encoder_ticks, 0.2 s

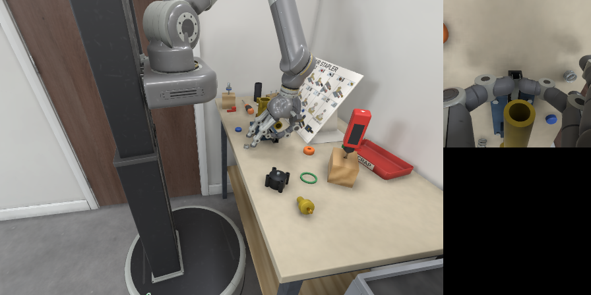R joints -33 52 -47 134 66 49 95, 395 -41 869, -7 11 -99, -99 11 8, 4, tips 0 -16 158, 30 95 176, 0 11 160, -30 95 176. Torso joints 860. Base. Camera 2 -681 1295, 23 81 -54, 96 -28 -1
1671,2643,1517,3575,2801,2609,3128,4,0,-16,158,30,95,176,0,11,160,-30,95,176,860,0,0,2048

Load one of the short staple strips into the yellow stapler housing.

1661,2642,1518,3576,2804,2607,3138,0,0,-10,155,30,96,176,0,2,155,-30,95,176,860,0,0,2048
